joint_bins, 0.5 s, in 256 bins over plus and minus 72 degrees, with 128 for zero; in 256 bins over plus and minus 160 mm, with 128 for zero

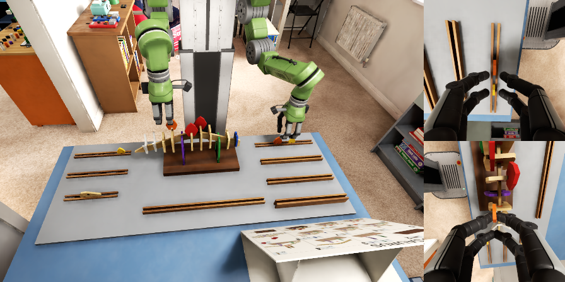R joints -2 -34 87 69 106 163 110, 437 -188 207, 7 0 -100, 100 -3 7, 0, tips 18 -7 146, 18 8 146, -18 4 145, -18 -5 145. L joints 12 -32 64 76 52 -137 40, 406 269 80, 0 0 -100, -100 0 0, 17, tips 18 17 146, 18 -16 147, -18 -17 147, -18 16 147. Torso joints 754. Base. Camera 987 -115 698, -67 10 -74, 11 99 4

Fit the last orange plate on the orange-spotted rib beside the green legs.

128 129 123 130 137 119 137 0 128 128 128 128 128 128 128 128 128 128 128 128 128 128 128 128 128 128 128 35 128 128 128 128 128 128 128 128 128 128 128 128 128 128 128 128
